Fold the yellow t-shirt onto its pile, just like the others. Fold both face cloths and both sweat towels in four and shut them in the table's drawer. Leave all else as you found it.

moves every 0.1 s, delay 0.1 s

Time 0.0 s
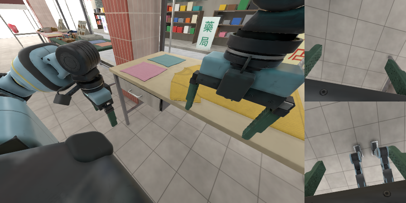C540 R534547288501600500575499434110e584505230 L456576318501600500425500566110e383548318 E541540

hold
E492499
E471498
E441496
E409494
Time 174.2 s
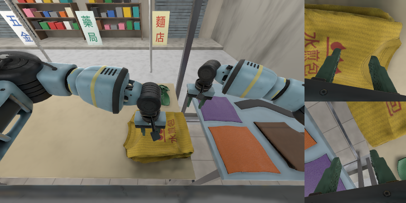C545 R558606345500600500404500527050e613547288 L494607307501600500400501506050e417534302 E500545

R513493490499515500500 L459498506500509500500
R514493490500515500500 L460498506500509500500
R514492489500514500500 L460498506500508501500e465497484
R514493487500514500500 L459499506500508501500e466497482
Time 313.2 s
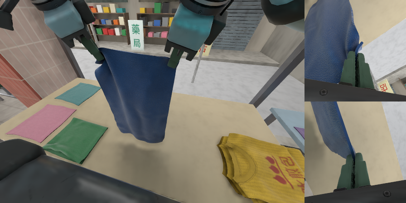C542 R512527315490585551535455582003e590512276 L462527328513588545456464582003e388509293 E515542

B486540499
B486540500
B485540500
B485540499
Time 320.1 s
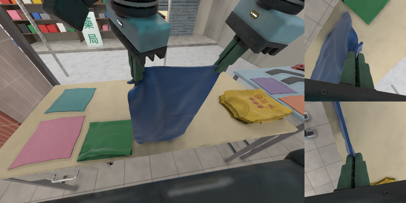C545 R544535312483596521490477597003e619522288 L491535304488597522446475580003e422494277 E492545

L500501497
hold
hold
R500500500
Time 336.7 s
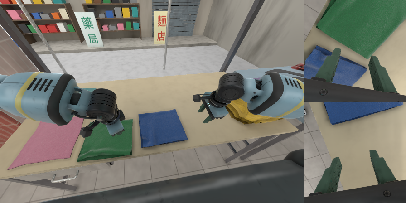C545 R563606328497599517486483598050e631552279 L458607314488596525448473581050e395528283 E492545

L503502497499499498500
L506504495497498497500e501500501
L510506493495497495500e503501502
L513508490494496492500e501504501
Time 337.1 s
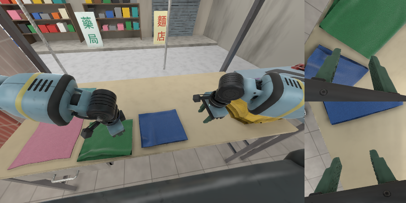C545 R563607328497599517486483598050e631552279 L460608313491597521445477581050e395528283 E492545

L516509487492495490500e500506501
L520510485490494489500e500508502
L524509484489492487500e502509503
L527508483488490485500e500509502
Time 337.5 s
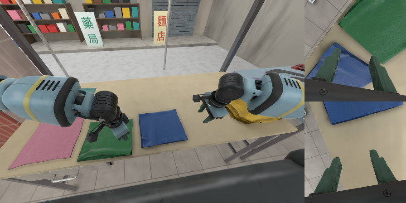C545 R563607329497599517486483598050e631552279 L468612307505599509437497577050e395531284 E492545

L530507482486488483500e500511502
L533504482485486482500e500512502
L536502483483484482500e502514503
L538498486482481481500e501515502
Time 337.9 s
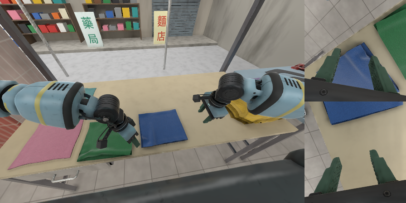C545 R563607328497599517486483598050e631552279 L482615299530595491426529561050e396536286 E492545

L540494490481479480500e500515502
L540491495480477479500e500516502
L539486502478473479500e500517501
L536481510476470480500e499516500
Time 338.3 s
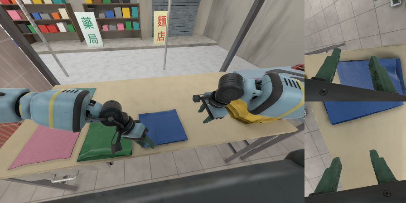C545 R563607328497599517486483598050e631552279 L497613295557580481425560528050e397541286 E492545

L532477518474467480500e498516499
L527473526472465480500e497514498
L520469533470464481500e496510497
L512468539468463481500e496508497
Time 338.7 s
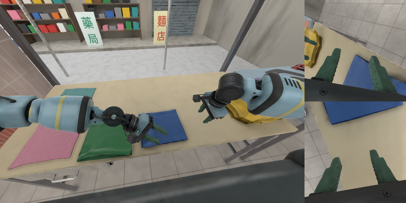C545 R563607328497599517486483598050e631552279 L513602304587549494453578460050e396548286 E492545

L503468543466463481500
L495469546465463481500
L487474547464463481500
L481481546464464480500
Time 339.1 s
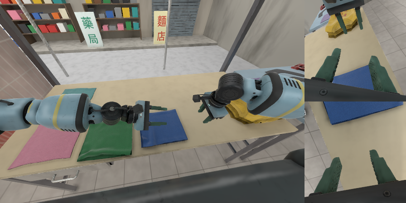C545 R563607328497599517486483598050e631552279 L514588323592529526510549413050e393549284 E492545

L474488544464464480500
L469495541464464480500e492505495
L465501536464465481500e493505495
L461509530464465481500e493503495
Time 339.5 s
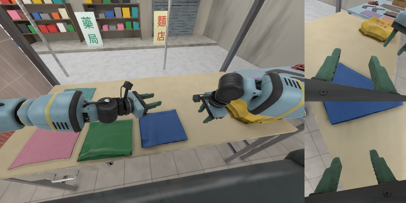C545 R563607328497599517486483598050e631552279 L502584342576527559563489423050e390550282 E492545

L460513522466465482500e494501495
L459520514466465484500e494502495
L459522507467466485500e494502495
L461524499468467486500e494502495
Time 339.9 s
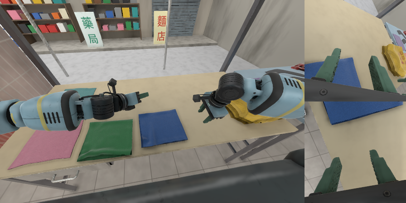C545 R563607329497599517486483598050e631552279 L484590351549546574580443483050e387551280 E492545

L463524492470468487500e494501496
Re499497501 L466522485472470489500
L469521480473471491500
L472517476474472493500
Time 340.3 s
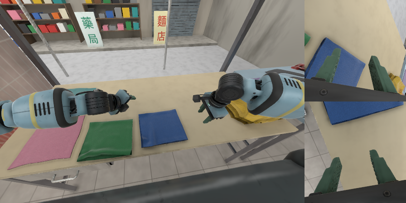C545 R563607328497599517486483598050e631551279 L470599347529568567564434539050e385552278 E492545

L475517472475474494500
L478512471477477496500
L481509470478478497500
L484506470480480498500
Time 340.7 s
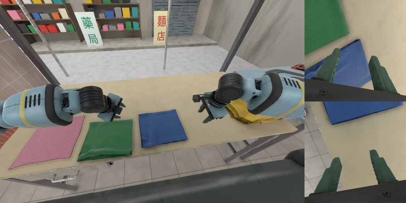C545 R563607329497599517486483598050e631551279 L457607334512590543530456585050e382552276 E492545

L486504471482482499500
L487502473484484500500
L489500475485487501500
L491499478487489501500
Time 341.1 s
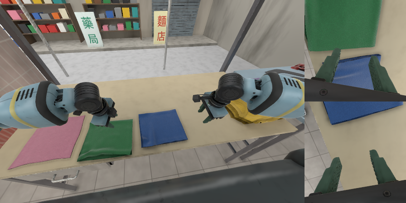C545 R563607329497599517486483598050e631551279 L451608322504598520504480598050e381551274 E492545

L493498480489490501500
L494498483491492501500
L495498486492494501500e499503499
L496498489494495501500
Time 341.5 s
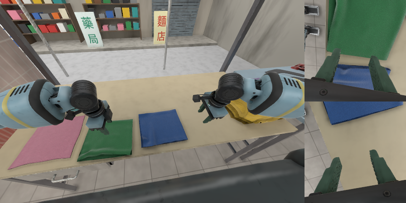C545 R563607329497599517486483598050e631551279 L448608314501600507492494599050e380551274 E492545

L497499493496497501500
L499499497
L500500499499499500500
hold
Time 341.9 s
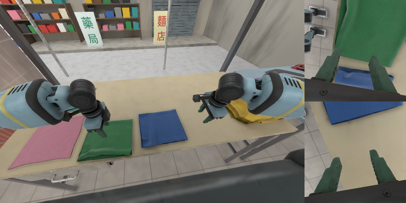C545 R563607328497599517486483598050e631551279 L447607311500600500486500599050e379551273 E492545

L500500500500500500500
hold
hold
B500502500
B501504500
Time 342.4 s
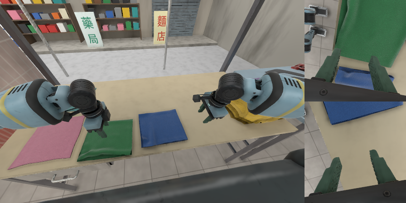C545 R563607328497599517486483598050e631551279 L447607311500600500486500599050e379551273 E492545

B502507500
B502510500
B503513500
B504515500
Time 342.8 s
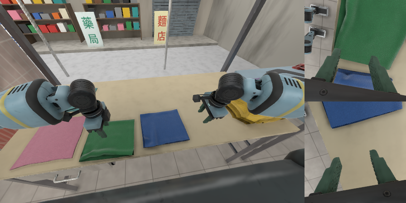C545 R563607328497599517486483598050e632551279 L447607311500600500486500599050e380551273 E492545

B504517500
B504520500
B505522500
B506524500
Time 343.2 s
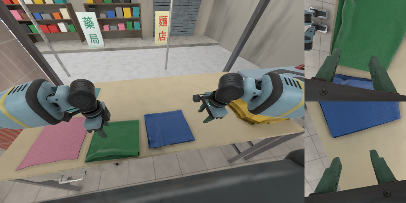C545 R563607328497599517486483598050e631551279 L447607311500600500486500599050e379551273 E492545

B506526500
B506528500
B507530501
B507532501
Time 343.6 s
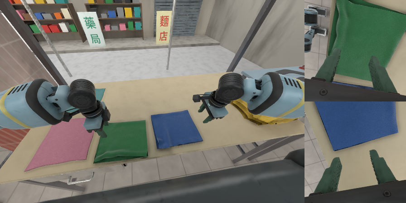C545 R563607328497599517486483598050e633551279 L447607311500600500486500599050e381551273 E492545

B507533500
B508535500
B508536500
B509537500
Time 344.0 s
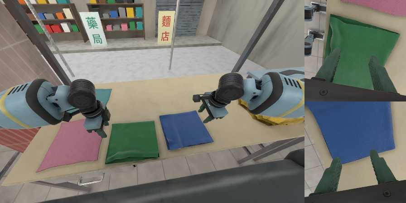C545 R563607328497599517486483598050e633551279 L447607311500600500486500599050e381551273 E492545

B509538500
B509538500
B509539500
B509540500
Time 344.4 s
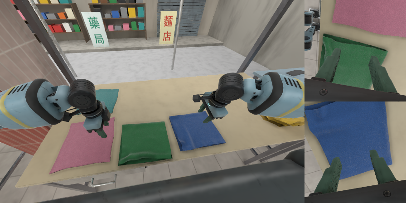C545 R563607328497599517486483598050e633551279 L447607311500600500486500599050e382551273 E492545

B509540500
B509539500
B509539501
B509539501
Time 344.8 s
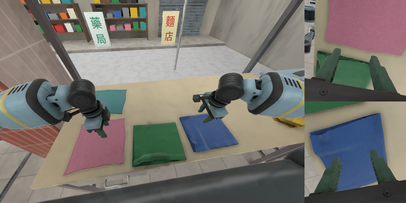C545 R563607328497599517486483598050e631551279 L447607311500600500486500599050e379551273 E492545

B509539500
B508538500
B508537500
B508536500
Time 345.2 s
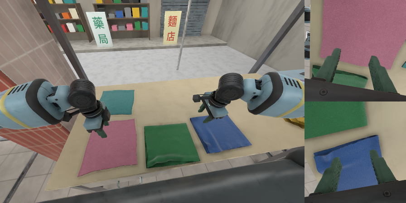C545 R563607328497599517486483598050e631551279 L447607311500600500486500599050e380551273 E492545

B508535500
B508533500
B507532500
B507530500
